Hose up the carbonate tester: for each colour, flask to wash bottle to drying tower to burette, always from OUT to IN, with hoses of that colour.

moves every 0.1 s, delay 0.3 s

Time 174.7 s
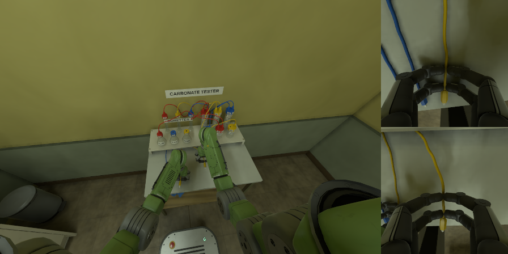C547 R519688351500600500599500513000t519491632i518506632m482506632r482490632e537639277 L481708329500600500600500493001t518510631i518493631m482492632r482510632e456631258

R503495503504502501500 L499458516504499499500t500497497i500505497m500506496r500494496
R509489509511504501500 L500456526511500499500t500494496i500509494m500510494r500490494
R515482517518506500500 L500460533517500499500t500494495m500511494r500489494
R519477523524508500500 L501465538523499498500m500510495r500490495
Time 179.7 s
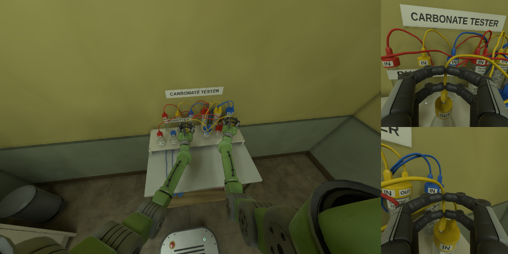C547 R571653410537497593591483463000t519491632i518506632m482506632r482490632e545645275 L490654399503497600600500497000t518509632i518494632m482493633r482509633e460642266

R499506499t500509494i500486491m500486491r500515491 L499504499t500491494i500513492m500514491r500486491
R498513500t500514490i500479484m500479485r500522485 L499511499t500486490i500520485m500522484r500479485
R498520500t500518486i500474478m500474479r500527479 L499519500t500481485i500526478m500528477r500473478
R498527500 L499523500
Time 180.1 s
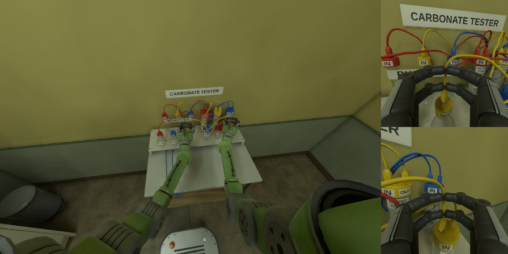C547 R570653410537497593591483463000t519491632i518506632m482506632r482491632e545645276 L490654399503497600600500497000t518509632i518494632m482493633r482509632e460642266

R498529502m500473478 L499527501r500473478
R498532503 L498530502
R498534503 L498533503
R498535503 L498533503
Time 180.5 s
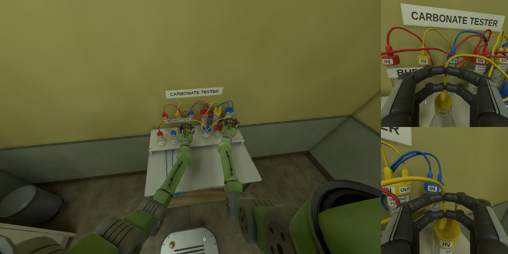C546 R570656412537495593592484463000t519492632i518506632m482507632r482493632e545645280 L490656401503495600600499497000t518509632i518494632m482494632r482508632e461641271

Rr500525479
hold
Ri500473478r500526478
R498530503
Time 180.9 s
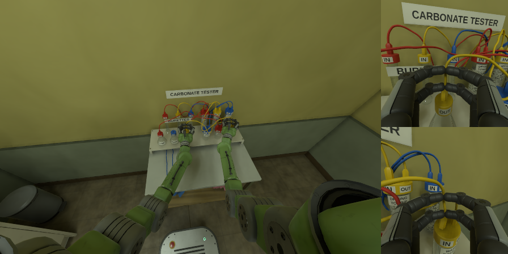C546 R571657414535495593592485464000t519492632i518506632m482507632r482493632e546644283 L490657403503494600600499497000t518509632i518494632m482494632r482508632e462640274

R498523503
R498516504
R497514505
R496515506 L499529499m500527478r500473479
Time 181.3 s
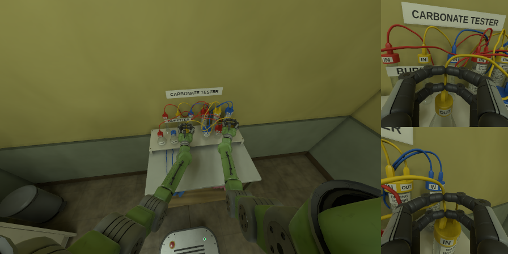C546 R570657414534496594592484465000t519492632i518506632m482507632r482493633e546644282 L489657403503494600600499497000t518509632i518494632m482494632r482508632e461640274

R496520506
R497525506
R497529506
R497531506
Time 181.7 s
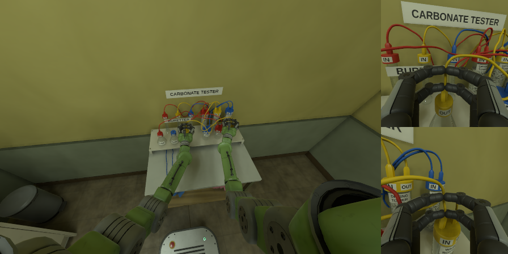C546 R570656413535496594592483465000t519492632i518506632m482507632r482493633e545645281 L489657403503495600600499497000t518509632i518494632m482494632r482508632e461640273

R497531506
hold
hold
R498520504 L500519500
